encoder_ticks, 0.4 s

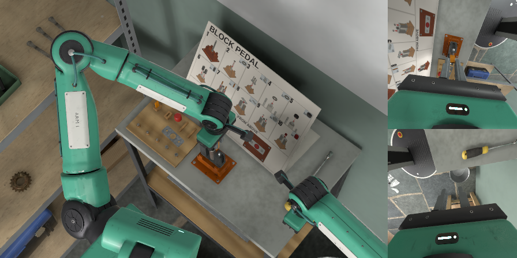R joints 122 41 -110 127 -69 78 -11, 426 -146 203, -1 1 -100, 100 0 -1, 29. L joints -46 142 54 123 116 -69 -18, 457 164 204, 0 1 -100, -100 -3 0, 13. Torso joints 604. Base. Camera -24 -319 1857, 26 31 -91, 65 -75 -7
3435,2518,798,3494,1262,2931,1925,29,1520,3667,2666,3449,3366,1260,1840,13,604,0,0,2048

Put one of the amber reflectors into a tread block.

3434,2519,797,3495,1261,2930,1926,29,1498,3689,2676,3450,3354,1276,1867,0,605,0,0,2048
